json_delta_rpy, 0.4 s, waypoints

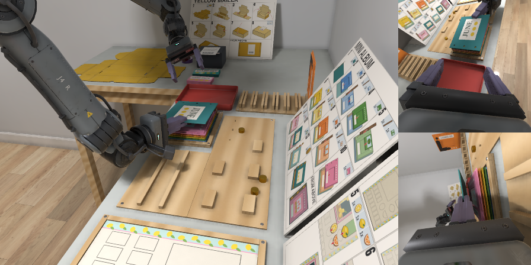R 196 -185 64, 90 42 -11, -7 -10 -99, 2. L 324 57 107, -14 -82 -55, -82 41 -40, 94. Base. Camera -50 -876 463, 34 79 -52, 90 -43 -5

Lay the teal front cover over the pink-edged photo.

{"right": {"position": {"x": 0.0, "y": 0.0, "z": -4.0}, "grip": 0.00}, "left": {"position": {"x": 0.2, "y": 0.2, "z": 0.1}}, "base": {"forward": 0.0, "left": -0.1, "turn_left": 0.0}}
